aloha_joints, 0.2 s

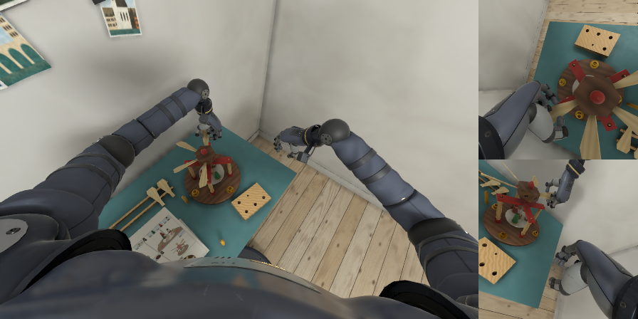R joints 36 35 -47 104 52 -65 -8, 520 -100 263, 5 -3 -100, 58 81 1, 30, tips 15 25 124, 24 69 125, 7 70 126, -9 40 65, -21 39 60. L joints 52 27 -54 69 58 -89 -39, 567 226 223, -21 48 -85, -29 80 53, 15, tips 17 -24 106, 17 -66 108, 6 -43 71, -10 -40 63, -21 -40 57. Torso joints 881. Base. Camera 118 11 818, 52 8 -85, 15 -99 0
[0.912, 0.478, -0.938, 1.199, 1.017, -1.545, -0.675, 0.16, 0.017, -0.024, 0.106, 0.017, -0.066, 0.108, 0.006, -0.043, 0.071, -0.010, -0.040, 0.063, -0.021, -0.040, 0.057, 0.623, 0.615, -0.820, 1.816, 0.901, -1.130, -0.144, 0.31, 0.015, 0.025, 0.124, 0.024, 0.069, 0.125, 0.007, 0.070, 0.126, -0.009, 0.040, 0.065, -0.021, 0.039, 0.060, 0.881, 0.000, 0.000, 0.000]

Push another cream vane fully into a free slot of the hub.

[0.891, 0.505, -0.911, 1.222, 1.005, -1.543, -0.562, 0.13, 0.017, -0.026, 0.106, 0.018, -0.062, 0.107, 0.006, -0.043, 0.071, -0.010, -0.040, 0.063, -0.021, -0.040, 0.057, 0.623, 0.615, -0.820, 1.816, 0.901, -1.130, -0.144, 0.31, 0.015, 0.024, 0.125, 0.024, 0.069, 0.125, 0.007, 0.070, 0.126, -0.009, 0.040, 0.066, -0.021, 0.039, 0.060, 0.881, 0.000, 0.000, 0.000]
